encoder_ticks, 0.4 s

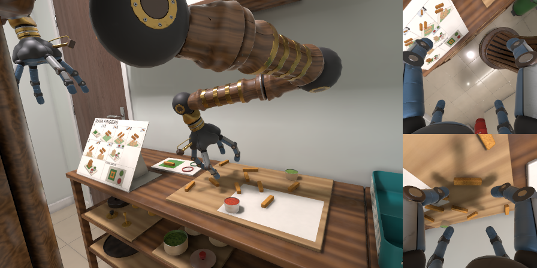R joints 45 82 -108 125 51 -99 86, 603 -221 96, 33 -34 -88, 94 2 34, 125, tips 0 -72 179, 72 0 179, 0 72 179, -72 0 179. L joints 83 92 -54 147 120 -96 145, 367 281 404, 9 -16 -98, -25 -96 14, 195, tips 0 110 179, 110 0 179, 0 -110 179, -110 0 179. Torso joints 324. Camera -201 -402 411, 93 29 -23, 28 -96 -6
2557,2978,824,3475,2629,921,3028,125,0,-72,179,72,0,179,0,72,179,-72,0,179,2993,3100,1433,3722,3418,960,3702,195,0,110,179,110,0,179,0,-110,179,-110,0,179,324

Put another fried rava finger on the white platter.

2552,2976,817,3471,2627,908,3038,125,0,-72,179,73,0,179,0,73,179,-73,0,179,2993,3100,1433,3722,3418,960,3702,195,0,110,179,110,0,179,0,-110,179,-110,0,179,324
